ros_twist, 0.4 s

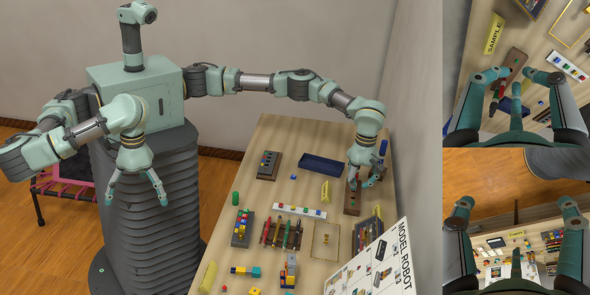R 425 -156 215, 0 0 -100, 0 100 0, 142, tips 0 -82 147, 71 41 147, -71 41 147. L 591 489 112, 0 1 -100, 26 -97 -1, 26, tips 0 21 147, 18 -11 146, -18 -10 147. Base. Camera 1360 -450 944, -73 43 -53, 50 87 1

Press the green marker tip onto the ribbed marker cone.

right_twist: {linear: {x: 0.000, y: 0.000, z: 0.000}, angular: {x: 0.00, y: 0.00, z: 0.00}}
right_gripper: {position: 0.142}
right_thumb: {thumb_x: 0.000, thumb_y: 0.000, thumb_z: 0.000}
right_index: {index_x: 0.000, index_y: 0.000, index_z: 0.000}
right_middle: {middle_x: 0.000, middle_y: 0.000, middle_z: 0.000}
left_twist: {linear: {x: -0.004, y: 0.001, z: -0.108}, angular: {x: 0.00, y: 0.00, z: 0.00}}
left_gripper: {position: 0.015}
left_thumb: {thumb_x: 0.000, thumb_y: -0.005, thumb_z: -0.003}
left_index: {index_x: -0.005, index_y: 0.004, index_z: -0.002}
left_middle: {middle_x: 0.006, middle_y: 0.004, middle_z: -0.003}
cmd_vel: {linear: {x: 0.000, y: 0.000}, angular: {z: 0.000}}
